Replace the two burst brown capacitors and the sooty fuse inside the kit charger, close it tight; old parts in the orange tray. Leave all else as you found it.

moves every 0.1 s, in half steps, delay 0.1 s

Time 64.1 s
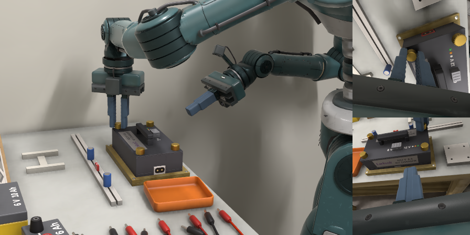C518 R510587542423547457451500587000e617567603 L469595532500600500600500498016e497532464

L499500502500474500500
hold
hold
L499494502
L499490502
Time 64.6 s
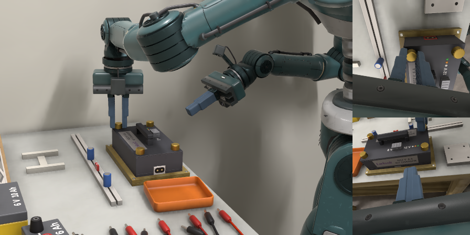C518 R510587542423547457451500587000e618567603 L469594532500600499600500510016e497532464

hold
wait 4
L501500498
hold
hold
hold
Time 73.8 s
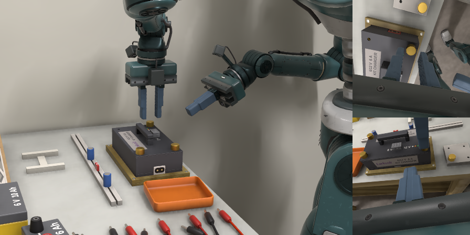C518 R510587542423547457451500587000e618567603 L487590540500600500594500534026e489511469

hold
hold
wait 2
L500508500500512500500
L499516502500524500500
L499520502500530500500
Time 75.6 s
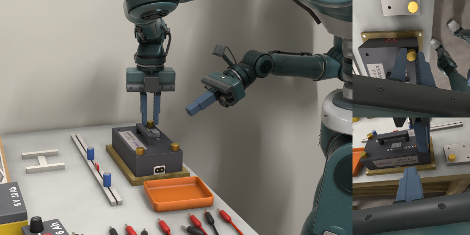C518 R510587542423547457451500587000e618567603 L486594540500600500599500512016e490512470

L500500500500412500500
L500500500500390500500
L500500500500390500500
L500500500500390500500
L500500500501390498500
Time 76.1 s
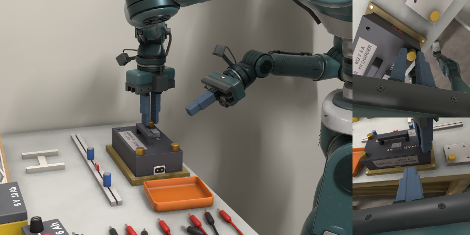C518 R510587542423547457451500587000e618567603 L486594540500600500560500580016e490515469

L500500500501390498500
L500500500501392498500
L500500500501390498500
L500500500501390498500
L500500500501388498500
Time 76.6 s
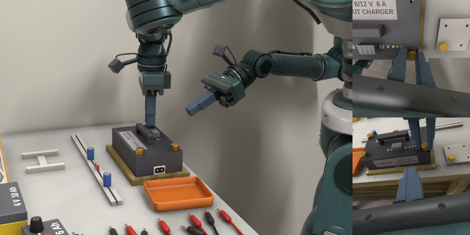C518 R510587542423547457451500587000e618567603 L486594540499600499465500594016e492519468

L500500500501390498500e503508497
L500500500501390498500
L500500500501390498500
L500500500501392498500
L500500500501390498500
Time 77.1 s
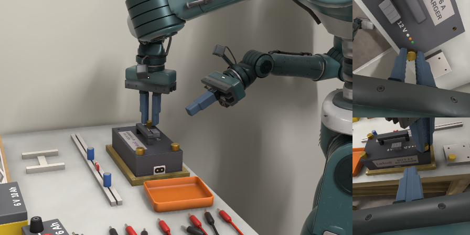C518 R510587542423547457451500587000e618567603 L486594540500600500402500522016e493523467

L500500500501390498500
L500500500501390498500
L500500500501390498500
L500500500501390498500
L500500500501390498500
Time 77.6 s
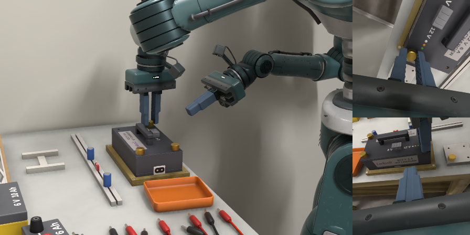C518 R510587542423547457451500587000e618567603 L486594540499600500429499429016e495528466

L500500500501390498500
L500500500503390497500
L500500500503390497500
L500500500501390498500
L500500500501390498500
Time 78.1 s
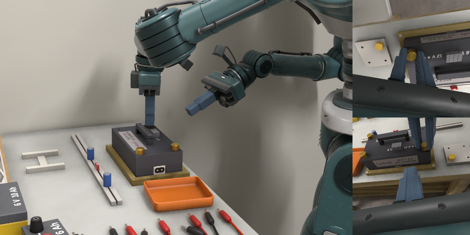C518 R510587542423547457451500587000e617567603 L486594540500600499521500402016e498533466

L500500500501390498500
L500500500501390498500
L500500500501390498500
L500500500500398500510
L500500500500434500500
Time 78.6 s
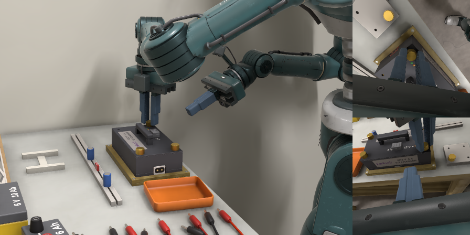C518 R510587542423547457451500587000e617567603 L487595540500600500593500464016e502539467

hold
hold
L499500502500508500500
L500500500500544500500
L500500500500584500500
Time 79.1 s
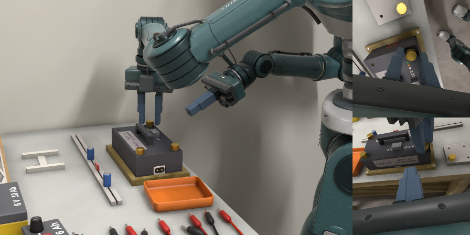C518 R510587542423547457451500587000e617567603 L486594540500600500597500478026e502539467

L500500500500606500500
L500500500502610501500
L500500500502610501500
L500500500499610502500
L500498500499610502500
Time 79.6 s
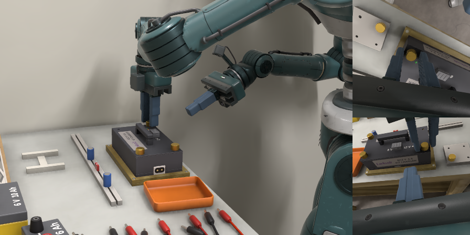C518 R510587542423547457451500587000e618567603 L486595540500600500538500408026e498533466

L500500500499608502500
L500500500500610500500
L500500500500610500500
L501500498500610500500
L500500500502610501500
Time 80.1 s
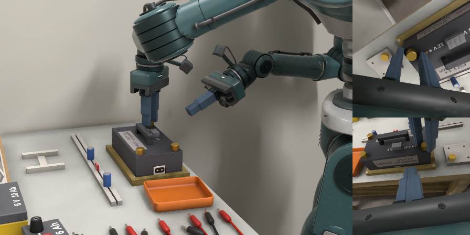C518 R510587542423547457451500587000e617567603 L486594540500600500443500417026e495528466

L500500500500608503500
L500500500499610502500
L502500501500610500500
L502500501500610500500
L500500500499608502500
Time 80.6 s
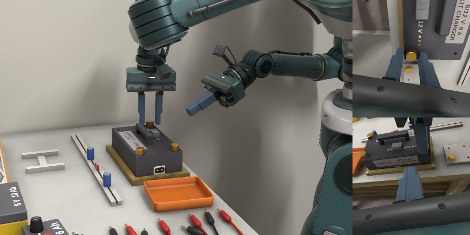C518 R510587542423547457451500587000e618567603 L487595540500600500400500502026e493523467

L500500500500610500500
L500500500500610500500
L498500499500610500500
L500500500502610501500
L500500500500610503500
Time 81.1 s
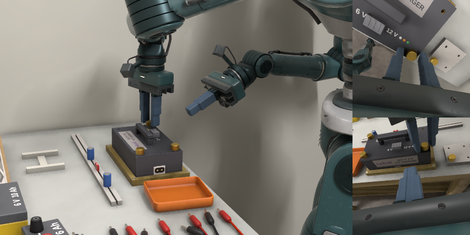C518 R510587542423547457451500587000e617567603 L486594540500600500448500585026e491519468

L500500500499610502500
L500498500499610502500
L500500500500608500500
L500500500500608500500
L500500500500610500500
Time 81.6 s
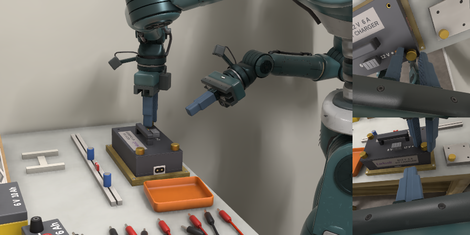C518 R510587542423547457451500587000e618567603 L486594540500600500543500590026e490515469

L500500500499610502500
L500500500499610502500
L500500500500602500500
L500500500500566500500
hold
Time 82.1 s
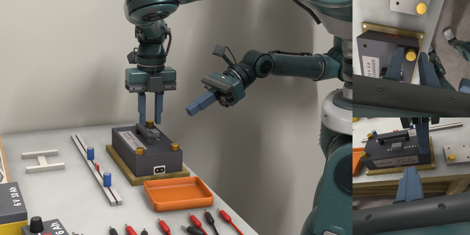C518 R510587542423547457451500587000e618567603 L486594540500600500598500518026e490513470

L500500500500504500500
L500500500500500500482
hold
hold
hold
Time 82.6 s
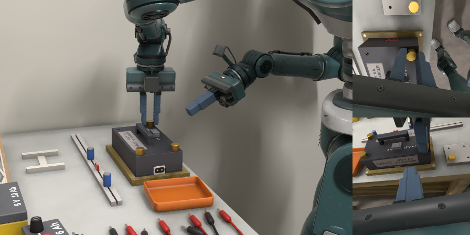C518 R510587542423547457451500587000e617567603 L486594540500600500599500514017e490512470

hold
hold
L500500500500456500500
L500500500500412500500
L500500500501392498500
L500500500501390498500e501506498
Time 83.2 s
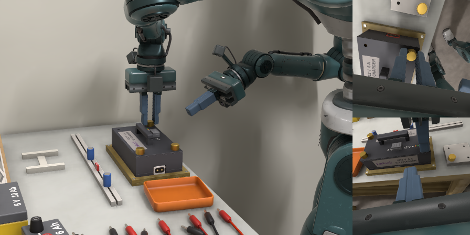C518 R510587542423547457451500587000e618567603 L486594540500600500586500551016e490514469

L500500500501390498500
L500500500501390498500
L500500500501392498500
L500500500501392498500
L500500500501390498500
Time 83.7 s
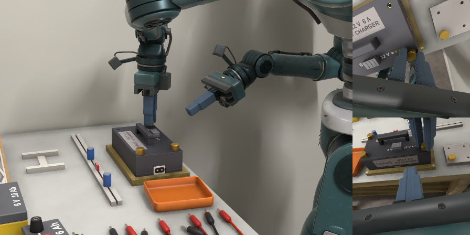C518 R510587542423547457451500587000e618567603 L486594540499600499504501600016e491517469

L500500500501390498500
L500500500501390498500
L500500500503392500500
L500500500503390500500
L500500500503390500500
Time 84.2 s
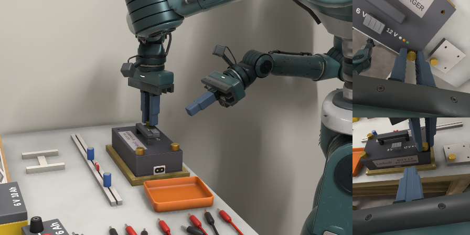C518 R510587542423547457451500587000e618566603 L486594540500600499418500558016e492521468

L500500500503390500500
L500500500501390498500
L500500500501390498500
L500500500501392498500
L500500500501392498500
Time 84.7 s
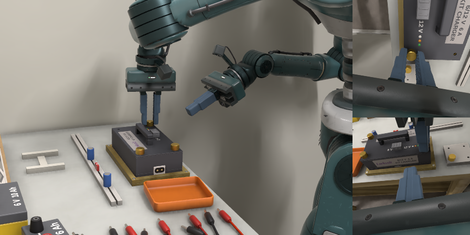C518 R510587542423547457451500587000e618566603 L486594540500600500407500462016e494526467

L500500500501390498500
L500500500501390498500
L500500500501392498500
L500500500501392498500e508514496
L500500500504390498500
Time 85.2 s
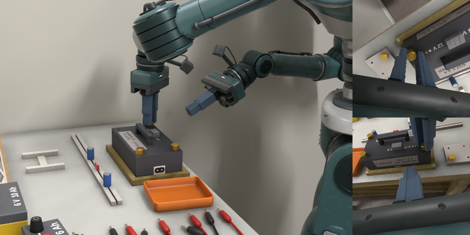C518 R510587542423547457451500587000e618566603 L486594540499600499481499402016e496530467

L500500500504390498500
L500500500503390500500
L500500500501390498500
L500500500501392498500
L499500502501392498500
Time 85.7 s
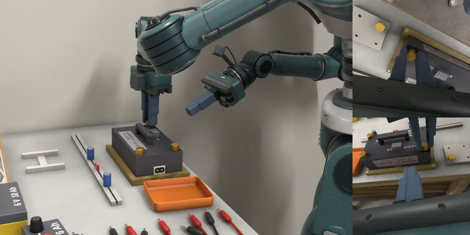C518 R510587542423547457451500587000e618566603 L486594540500600499572500431016e500536466

L499500502501398498510
L499500502501434498500
L500500500
L501500498500496500500
L501500498500508500500
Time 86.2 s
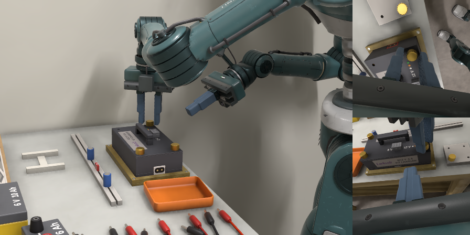C518 R510587542423547457451500587000e618566603 L486594540500600500598500483026e502539467

L500500500500544500500
L499500502500584500500
L500500500500606503500
L502500501502610501500
L502500501500610500500
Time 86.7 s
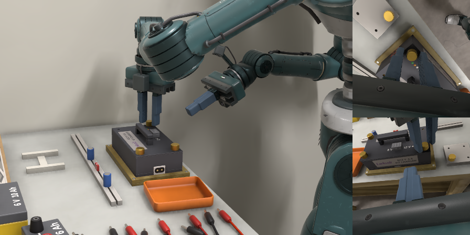C518 R510587542423547457451500587000e618566603 L486594540500600500571500430026e499535466

L500500500499610502500
L500500500499608502500
L500500500500610500500
L500500500500608500500
L498500499502610501500
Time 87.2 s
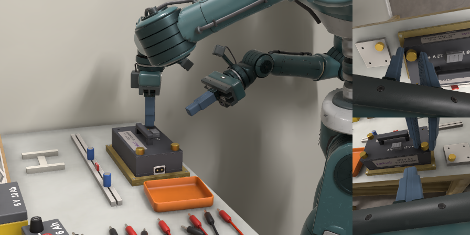C518 R510587542423547457451500587000e618566603 L486595540500600500479500402026e496529466

L500500500502610501500
L501500498499610502500
L502498501499610502500
L502500501499610502500
L500500500500610500500
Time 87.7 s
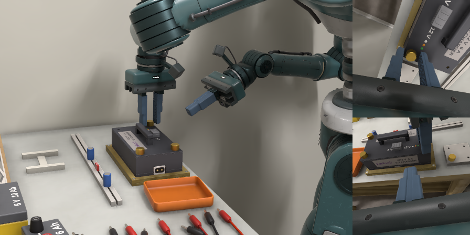C518 R510587542423547457451500587000e618566603 L486594540500600500407500464026e494524467

L500500500500610500500
L498500499500608500500
L500500500500610500500
L500500500502610501500
L502500501502610501500
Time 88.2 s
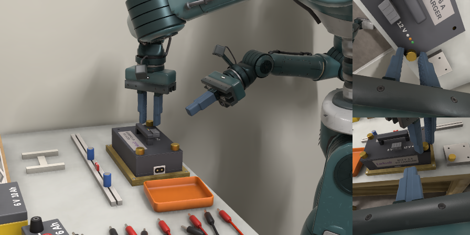C518 R510587542423547457451500587000e618566603 L486594540500600500419500559026e492520468

L500500500499610502500
L500500500499610502500
L500500500500608500500
L500500500500608500500
L500500500499610502500
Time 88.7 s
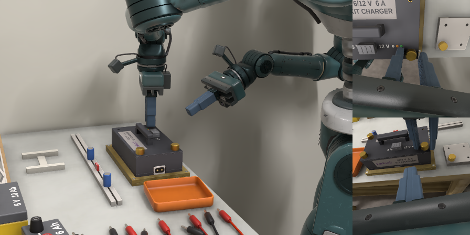C518 R510587542423547457451500587000e618566603 L486594540500600500505500600026e491516469

L500500500499610502500
L500500500500610500500
L500500500500610500500
L500500500500610500500
L500500500500602500500
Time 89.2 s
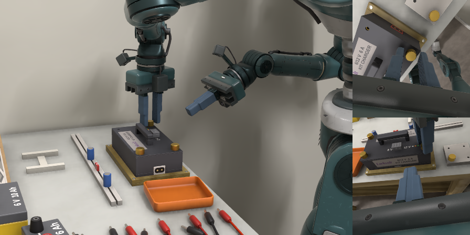C518 R510587542423547457451500587000e618566603 L486594540500600500587500550026e490513470

L500500500500566500500
L500500500502526501500
hold
L500500500500500500483
hold
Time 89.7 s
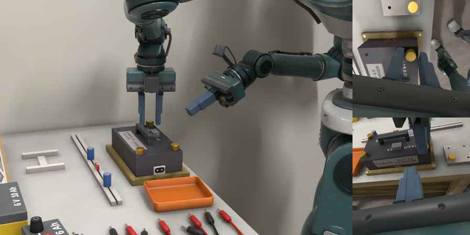C518 R510587542423547457451500587000e618566603 L486595540500600500599500512026e490512470

hold
hold
hold
hold
L500500500500454500500
L500500500500410500500
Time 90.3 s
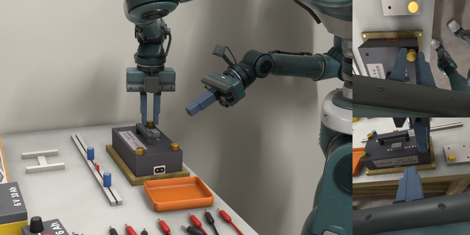C518 R510587542423547457451500587000e618566603 L486595540500600500599500515016e490513470

L500500500500392500500
L500500500501392498500
L500500500501390498500e501506498
L500500500501390498500
L500500500501390498500
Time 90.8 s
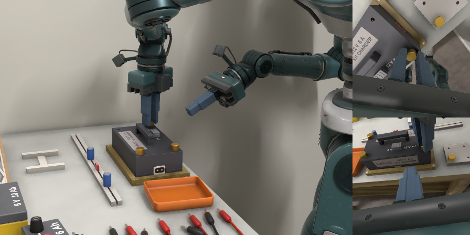C518 R510587542423547457451500587000e618566603 L486595540499600500542501591016e490515469

L500500500501390498500
L500500500503390497500
L500500500503392497500
L500500500501390498500
L500500500501390498500
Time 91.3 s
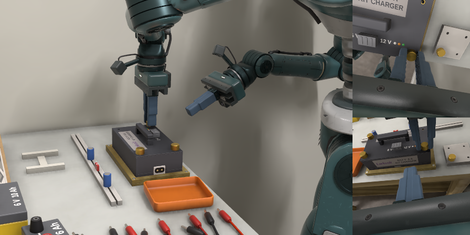C518 R510587542423547457451500587000e618566603 L486595540500600500447500585016e492519468

L500500500501390498500
L500500500501392498500
L500500500501390498500
L500500500501390498500
L500500500501390498500
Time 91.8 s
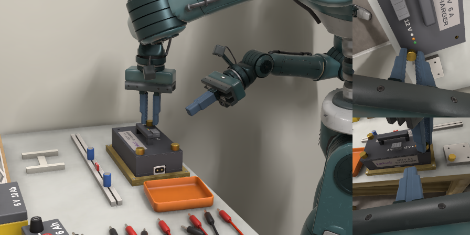C518 R510587542423547457451500587000e618566603 L486595540500600500400500501016e493523467

L500500500501390498500
L500500500500390497500
L500500500501392498500
L500500500501390498500
L500500500501390498500e505514497
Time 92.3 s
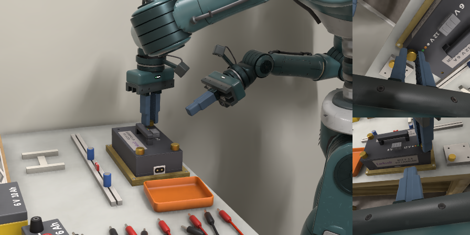C518 R510587542423547457451500587000e618566603 L486595540499600500444499417016e495529466

L500500500503390497500
L500500500503390497500
L500500500501390498500
L500500500501390498500
L500500500501390498500
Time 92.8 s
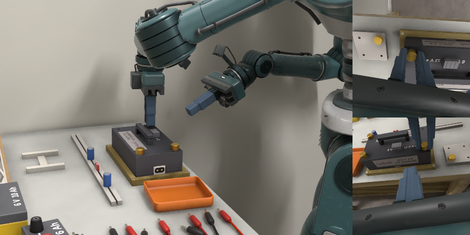C518 R510587542423547457451500587000e617567603 L486595540500600499539500408016e498533466

L500500500501390498500
L500500500501390498500
L500500500501398498510
L500500500500434500500
L500500500500474500500
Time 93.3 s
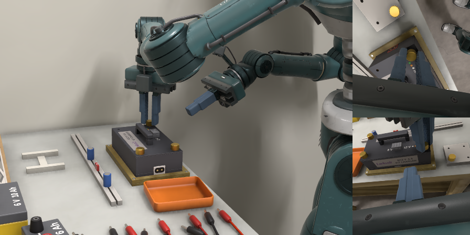C518 R510587542423547457451500587000e617567603 L486595540500600500598500478025e501539466

hold
L500500500500508500500
L500500500500546500500
L500500500500584500500
L500500500500604500500
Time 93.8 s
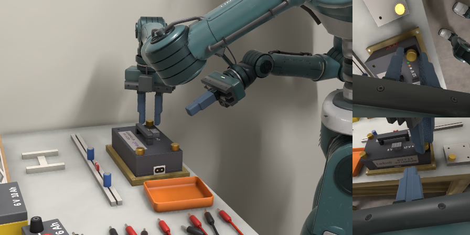C518 R510587542423547457451500587000e617567603 L486594540500600500593500462026e500537466

L502500501500610500500
L502500501500610500500
L500500500500610503500
L500500500500608503500
L500500500500610500500
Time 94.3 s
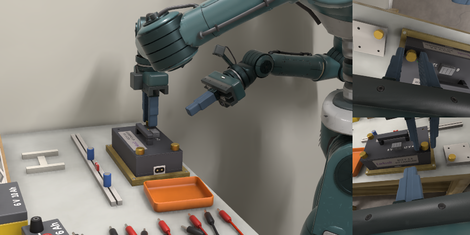C518 R510587542423547457451500587000e617567603 L486595540499600500520500402026e497531466

L500500500500610500500
L498500499500610500500
L500498500499608502500
L500500500499610502500
L502500501502610501500
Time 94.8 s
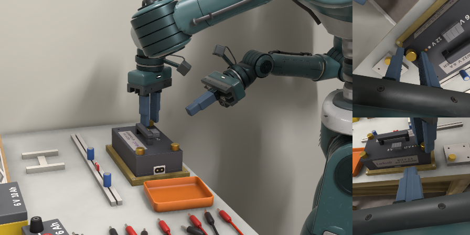C518 R510587542423547457451500587000e617567603 L486594540500600500428500430026e494526467

L500500500500608500500
L500500500500608500500
L500500500500610500500
L500500500500610500500
L500500500500610503500
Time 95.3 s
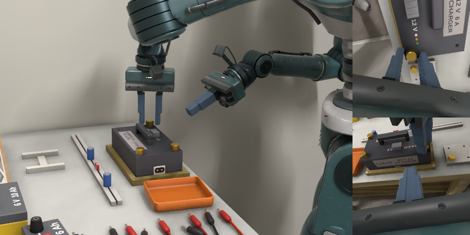C518 R510587542423547457451500587000e617567603 L486595540500600500403500522026e492522467

L500500500500610503500
L500500500500610500500
L500500500500608500500
L502500501500610500500
L500500500499610502500
